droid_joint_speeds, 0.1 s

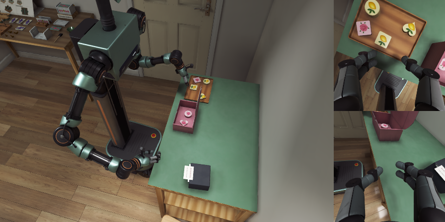R joints -21 55 90 118 -61 -25, 392 -339 109, 31 78 -54, 95 -20 25, 28, tips 0 -23 145, 12 22 146, -12 22 146. L joints -14 -3 128 -11 -96 112, 397 264 113, 31 15 -94, 44 -90 0, 54, tips 0 36 145, 12 -35 146, -12 -36 146. Torso joints 800. Base. Camera 686 -850 1261, -23 56 -79, 94 34 -3

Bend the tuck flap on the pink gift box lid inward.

[0.28, -0.25, -0.04, -0.11, -0.20, 0.36, 0.78, 0.000, 0.000, 0.000, 0.000, 0.000, 0.000, 0.000, 0.000, 0.000, 0.01, 0.40, 0.15, 0.71, 0.23, -0.25, 0.74, 0.000, -0.031, 0.000, 0.000, 0.030, 0.000, 0.000, 0.030, 0.000, 0.000, 0.000, 0.000, 0.00]
